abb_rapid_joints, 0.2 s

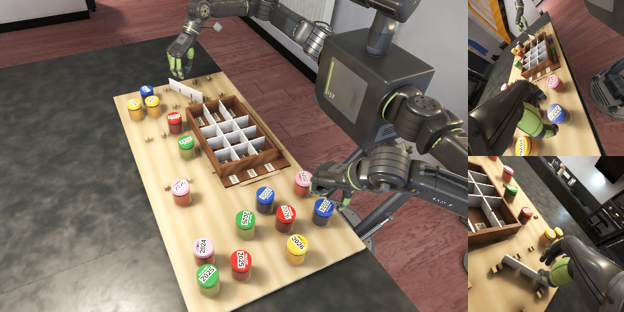R joints 121 84 -111 98 106 -59 -17, 473 -411 106, 8 4 -100, 87 48 9, 13, tips 15 32 124, 24 61 126, 6 61 125, -10 41 66, -21 39 60. L joints 88 87 -70 123 122 -75 -36, 327 273 114, 0 1 -100, -27 96 0, 39, tips 15 -10 124, 15 -84 125, 6 -44 74, -10 -40 66, -21 -39 60. Torso joints 374. Base. Camera 741 654 759, -29 -65 -70, -92 40 0
T_ROB_R: MoveAbsJ [121.2,83.9,-111.2,98.2,106.1,-58.7,-17.0], vmax, fine, tool0;
T_ROB_R: g_MoveTo 13.4;
T_ROB_R: Set_thumb [15.1,32.5,124.4];
T_ROB_R: Set_index [23.7,60.7,125.6];
T_ROB_R: Set_middle [6.2,61.0,125.4];
T_ROB_R: Set_ring [-9.6,40.5,65.7];
T_ROB_R: Set_little [-21.4,39.3,59.6];
T_ROB_L: MoveAbsJ [88.4,86.5,-69.7,123.1,121.5,-75.4,-36.0], vmax, fine, tool0;
T_ROB_L: g_MoveTo 39.1;
T_ROB_L: Set_thumb [14.9,-9.5,124.4];
T_ROB_L: Set_index [15.0,-83.5,125.4];
T_ROB_L: Set_middle [6.2,-43.6,74.2];
T_ROB_L: Set_ring [-9.8,-40.3,66.0];
T_ROB_L: Set_little [-21.3,-38.9,60.0];
Set_torso [374.0];
Set_base [0.0,0.0,0.0];

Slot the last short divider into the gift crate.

T_ROB_R: MoveAbsJ [118.4,84.6,-112.2,99.0,105.6,-55.2,-17.9], vmax, fine, tool0;
T_ROB_R: g_MoveTo 13.5;
T_ROB_R: Set_thumb [15.2,31.8,124.6];
T_ROB_R: Set_index [24.1,61.4,125.5];
T_ROB_R: Set_middle [6.2,61.2,125.5];
T_ROB_R: Set_ring [-9.7,40.3,64.8];
T_ROB_R: Set_little [-21.3,39.3,59.0];
T_ROB_L: g_MoveTo 39.2;
T_ROB_L: Set_thumb [15.0,-9.4,124.4];
T_ROB_L: Set_index [15.0,-83.7,125.4];
T_ROB_L: Set_middle [6.2,-42.9,74.0];
T_ROB_L: Set_ring [-9.3,-40.3,66.1];
T_ROB_L: Set_little [-21.0,-39.7,59.3];
Set_base [-0.1,0.1,0.0];
